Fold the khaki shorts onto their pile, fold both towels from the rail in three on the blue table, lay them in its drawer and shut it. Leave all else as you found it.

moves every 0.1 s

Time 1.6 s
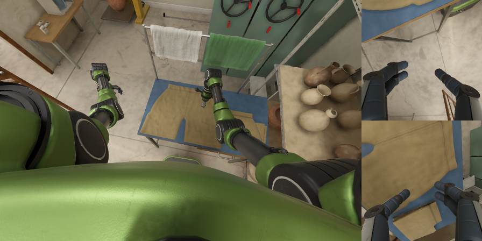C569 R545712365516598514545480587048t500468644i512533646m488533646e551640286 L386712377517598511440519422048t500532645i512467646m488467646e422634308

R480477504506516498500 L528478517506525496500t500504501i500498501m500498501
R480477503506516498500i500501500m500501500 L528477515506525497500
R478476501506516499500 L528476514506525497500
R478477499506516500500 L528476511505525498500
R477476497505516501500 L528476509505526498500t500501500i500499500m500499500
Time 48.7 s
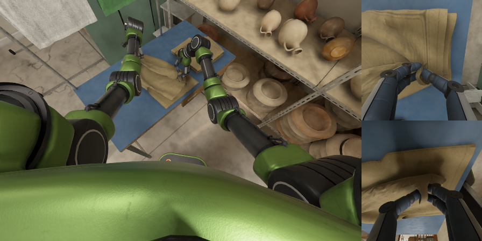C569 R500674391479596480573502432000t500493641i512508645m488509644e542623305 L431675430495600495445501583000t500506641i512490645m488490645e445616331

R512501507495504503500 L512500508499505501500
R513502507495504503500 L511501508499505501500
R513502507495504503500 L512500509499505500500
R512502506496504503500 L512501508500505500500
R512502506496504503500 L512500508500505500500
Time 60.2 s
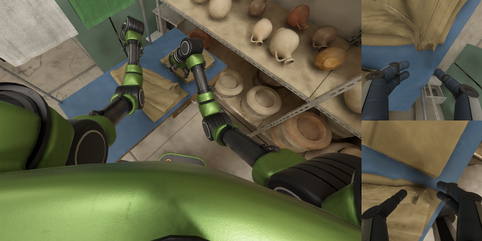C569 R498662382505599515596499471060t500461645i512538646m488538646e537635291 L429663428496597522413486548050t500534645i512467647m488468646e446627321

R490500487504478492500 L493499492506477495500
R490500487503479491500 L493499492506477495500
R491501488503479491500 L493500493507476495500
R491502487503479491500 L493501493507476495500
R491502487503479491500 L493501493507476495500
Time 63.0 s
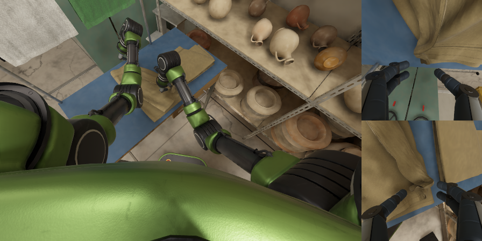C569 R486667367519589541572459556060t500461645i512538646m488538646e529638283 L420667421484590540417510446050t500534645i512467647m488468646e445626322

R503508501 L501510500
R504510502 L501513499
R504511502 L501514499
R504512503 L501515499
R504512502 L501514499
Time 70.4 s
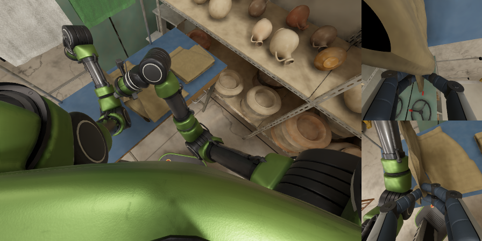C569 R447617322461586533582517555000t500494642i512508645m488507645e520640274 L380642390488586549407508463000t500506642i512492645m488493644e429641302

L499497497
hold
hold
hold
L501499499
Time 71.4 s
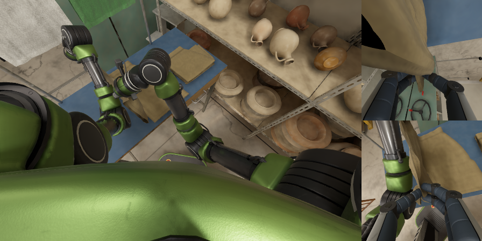C569 R446617322460586533582517555000t500494642i512508645m488507645e520640274 L380642389488586549407508463000t500506642i512492645m488493644e429641301

hold
hold
hold
hold
hold
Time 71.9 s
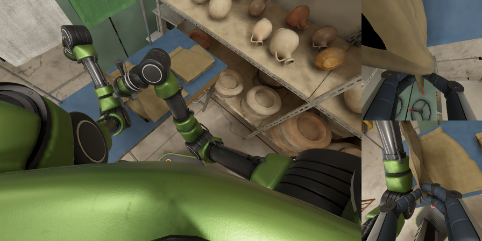C569 R446617322460586533582517555000t500493642i512508645m488507645e520640274 L380642389488586549407508463000t500506642i512492645m488493644e429641301

hold
R502501500 L501500500
R503504501500500499500 L502501500
R505508502499500499500 L503504501499499500500
R507511503 L504506502
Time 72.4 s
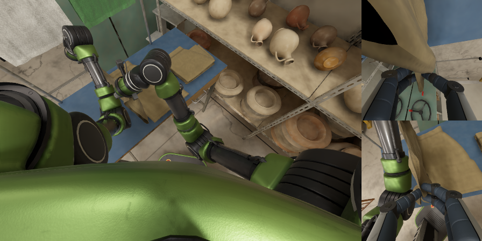C569 R447619323461586533582517555000t500493642i512508645m488507645e521640274 L380643390487586549407507463000t500506642i512492645m488493644e429641301

R510515505498500498500 L505509504498499500500
R512519507498500498500 L506511505498499501500
R514523510497500497500 L507514507497498501500
R516526512497500497500 L508516508497497501500
R518528514497500497500 L510517510497497501500
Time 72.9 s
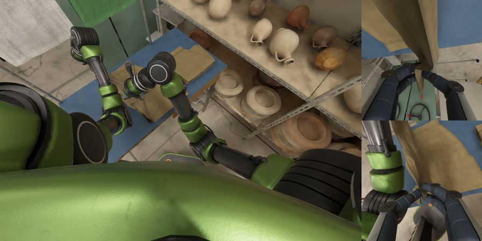C569 R452627326464588529583516554000t500493642i512507645m488507645e525642273 L382648392486588545408505460000t500506642i512492645m488493644e431641302

R520530515497500498500 L511518511496498501500
R521530516496500499500 L512518511496498501500
R522531517496500499500 L512518511496498502500
R522530518496500499500 L513518511497498502500
R522530518496500499500 L513518511497498502500
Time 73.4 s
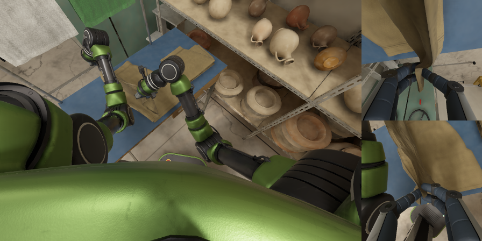C569 R460639333465591525583517553000t500493642i512507645m488507645e531644272 L386656397483590540409502458000t500506642i512492645m488493644e433640305

R523530518496500499500 L513517512497498502500
R523530519496500499500 L513517512497498502500
R524529520496500499500 L514517513497498502500
R524529520496500498500 L514517513497498502500
R524529520496500498500 L514517513497498502500
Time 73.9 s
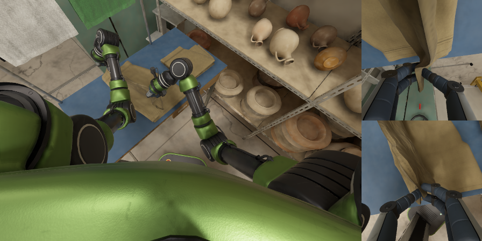C569 R468651341467592519583519552000t500493642i512507644m488507645e536646272 L391663402479591536411497455000t500506642i512492645m488493644e435638308

R524528521496500498500 L515516513497498502500
R524528521496500499500 L515516513497498502500
R525527522496500499500 L515516513497498503500
R526527522496500499500 L516516514497498502500
R526527523496500499500 L516515515497498502500
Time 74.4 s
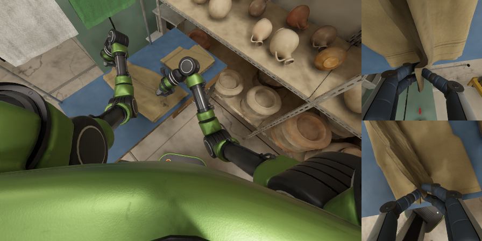C569 R478662349468594514583521551000t500493642i512507644m488507645e540645275 L397670408476592531412493453000t500506642i512492645m488493644e438634313

R527527524496500499500 L517515515497498502500
R527526524496500499500 L516514515497498502500
R526525523496499499500 L516514514497498502500
R525523523497500499500 L516513514497499502500
R524521521497500499500 L515512513497499502500
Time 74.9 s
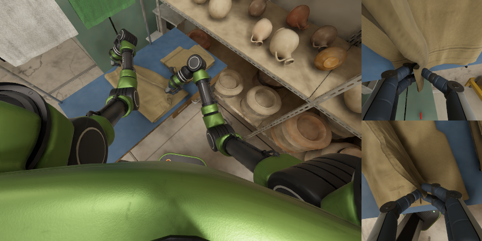C569 R487673358469595508583523551000t500493642i512507644m488507645e542643281 L403676413472592526414488451000t500506642i512492645m488493644e441629320

R522518519497500499500 L514510512497499502500
R519515516 L512507510
R516512513498500499500 L510506508499499501500
R512509510 L507504505499499501500
R509506507499500499500 L506502504
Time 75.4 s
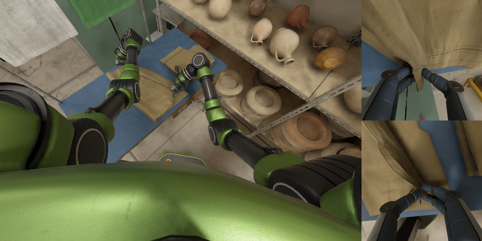C569 R494678364470595505583523550000t500493642i512507644m488507645e544640286 L407680417470593523415485450000t500506642i512492645m488493644e443622326

hold
R504501502 L502500500
hold
hold
hold
R502499499499501501500 L501499499500501501500
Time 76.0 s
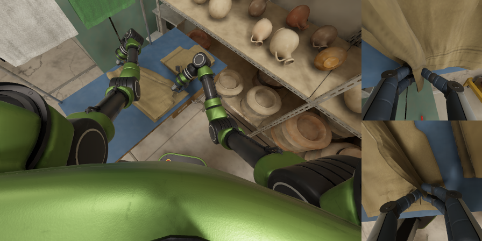C569 R495679366471595505583523550000t500493642i512507644m488507645e544639287 L407680418470593523415485450000t500506642i512492645m488493644e443621327

R503499500497501502500 L501499500
R504500501494502505500 L503499501499502503500
R505501502491503507500 L503499502498503504500
R506502502489504508500 L504500502497504505500
R507502503488505509500 L504500502497505506500
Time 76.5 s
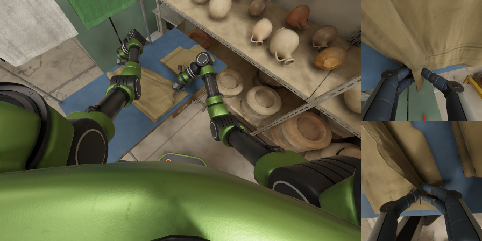C569 R496680366465594498583532545000t500493642i512507644m488507645e546637290 L408680419467592522414481453000t500506642i512492645m488493644e444619329

R508501503487505509500 L504501502497505506500
R508501503487505510500 L504500502498505506500
R508502503487505510500 L504500502498505506500
R508502503487505510500 L504500502498505506500
R507502502487504510500 L503500502498505506500
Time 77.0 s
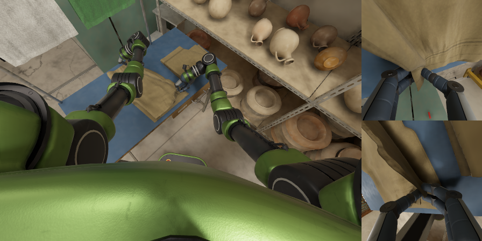C569 R498681368451586484580551532000t500493642i512507644m488507645e548633296 L409681420461590521413472460000t500506642i512492645m488493644e446618330

R507501503488504509500 L503501501498505505500
R506501501490503507500 L503500501498504504500
R505501501493503505500 L502500500498503503500
R504500500495502503500
L500498499500501502500
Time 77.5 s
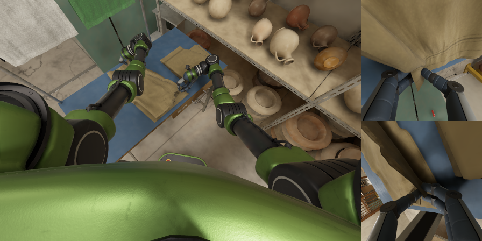C569 R499681369444579476576561522000t500493642i512507644m488507645e550629301 L410682421458588521413467465000t500506642i512492645m488493644e448615331

L500498499
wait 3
Li500515493
Rt500510494i500493496m500493496 Lt500491495i500508496m500507497
Rt500495500i500505500m500506500 Lt500505501i500496500m500495501
Rt500485503i500514502m500514502 Lt500515503i500488501m500486502
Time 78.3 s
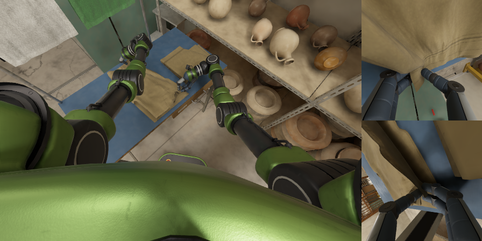C569 R499681369443579476576561522001t500491642i512510644m488509644e551628301 L410682421457588521413466465001t500509642i512489645m488491645e448615332

Rt500483504i500515503m500516503 Lt500517504i500487502m500484502
Rt500486503i500513502 Li500489502
R500499498t500495501i500505501m500505501 Lt500505501i500494501m500495501
Ri500501500 Li500495501m500499500
Rt500501500
hold
Li500495501
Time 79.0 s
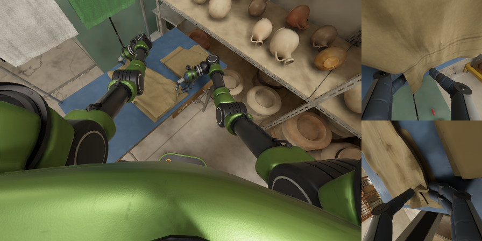C569 R499681368443579476576561522029t500477646i512523647m488522647e551629301 L410682421457588521413466465027t500523646i512479646m488478646e448615332

R502499499502501498500 L502499499500501499500
R504498499503502496500 L504499500
R506498499505503493500 L506498502501503498500
R508497500506504490500 L508498504501504497500
R510497501507505488500 L509498505502505496500i500494502
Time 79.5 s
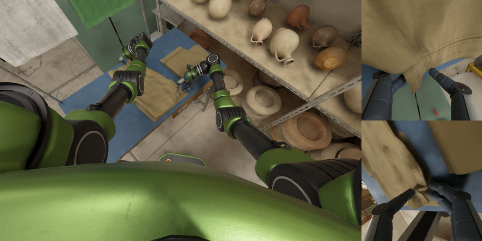C569 R501681369449584481581554522029t500477646i512523647m488522647e551632298 L412682422460589523411468467028t500523646i512479646m488478646e448616331

R510497501508505487500 L509497506502505496500
R511497501508505486500 L510498506502505496500
R510497501508505486500 L510498506501505496500
R509498501507505488500 L508498505501505497500
R507497500506504491500 L507498503501504497500
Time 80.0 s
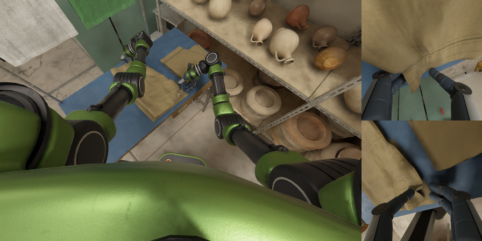C569 R505680370464593493591536521029t500477646i512523647m488522647e550637291 L415681425466590527407473473029t500523646i512476647m488478646e448617330

R506496500504504493500 L507496503501504497500i500497500
R506492500503503494500t500497500i500502500m500503500 L509494503500505497500t500503500i500495500m500497500
R507487500502504493500 L513490505499507495500
R508483500501506491500t500497500i500503500m500503500 L516486505499509494500t500504500m500496500
R507479500501508489500t500496500i500504500m500504500 L516482503498511493500t500504500i500499499m500496500
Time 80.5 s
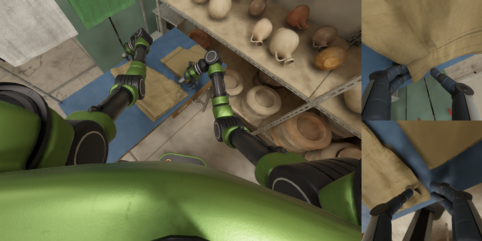C569 R508677370474596498595526516034t500474646i512525647m488525647e549639289 L420679427474592528404479481037t500527646i512471647m488475646e449619329

R504477499501510489500 L515479500497512493500t500504500i500499499m500496500
R501476499501512490500t500495500i500505500m500505500 L512477495496514494500t500505500i500498499m500495500
R498476499501514491500t500497500i500503500 L510476493495514496500i500497500
R495476499500515492500t500495500i500505500m500505500 L510474490494515497500t500504500i500496500m500496500
R492477498500515492500t500497500 L510473490494515498500t500504500i500496500m500496500
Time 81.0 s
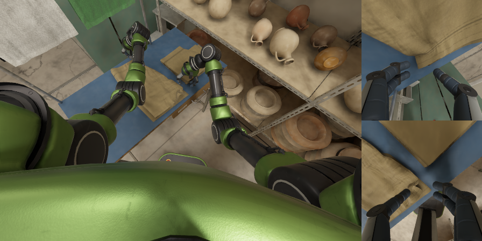C569 R508668371487599502599513500047t500467646i512531647m488531647e547639287 L425670426486595526401485500047t500533646i512468646m488469647e448624325

R489478498500515493500t500495500i500505500m500505500 L510472489494514498500t500504500i500496500m500495500
R487480497500514493500t500497500 L509474489494513498500t500503500i500497500
R488483497500512494500t500495500i500505500m500505500 L508477491495511499500t500504500i500496500m500495500
R490487497500509496500 L506482493496509499500
R494492498 L504488495i500497500
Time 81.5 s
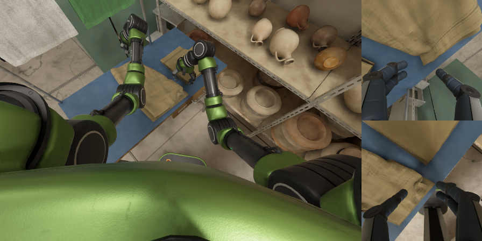C569 R504661370495600503598505483058t500462646i512537647m488537647e543639287 L428662423491597521402487517058t500538646i512463646m488463647e448626323

R497495499501503499500 Lm500499500
R499498499 Lt500501500
hold
L501499499
hold
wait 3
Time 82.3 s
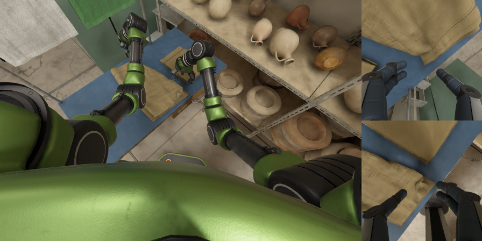C569 R503661370496600504598505481059t500461646i512537647m488537647e542639287 L428661422492597521402488518060t500539646i512462646m488462647e448626322

R501500500
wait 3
R500499499500501500500t500496500i500504500m500504500 L502499495500501500500t500504500i500496500m500496500
R500500499500502500500t500490500i500511500m500510500 L503499491499503500500t500510500i500490500m500490500
R499500500499504500500 L505499485499506500500
R499500501499506500500 L507500479498508500500
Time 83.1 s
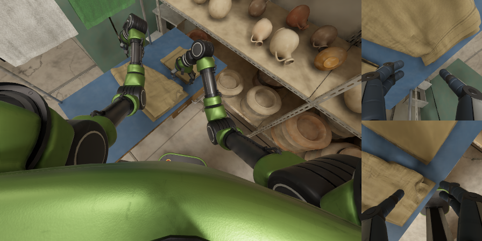C569 R503661370496600504598504480075t500453646i512546647m488545647e542639287 L429661420492598520403488521075t500547646i512455647m488455647e448628321

R498501503499509500500 L510500472497511500500
R497501504500511500500 L512501465496514500500
R496501505500513499500 L514501460496516501500
R495501505500514499500 L515501457496517501500
R495501505499514499500 L515502456496518501500
